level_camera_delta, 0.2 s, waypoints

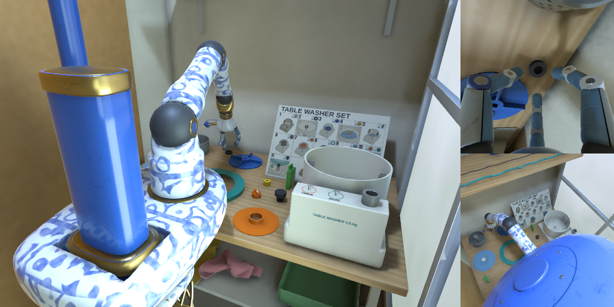R -9 513 1316, 6 97 25, 46 -25 85, 50, tips 0 -33 146, 29 17 147, -29 16 147. Base. Camera 569, 0 39 92, 100 0 0

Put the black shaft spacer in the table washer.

R502515511482501504501t500500500i500500500m500500500 B500500500
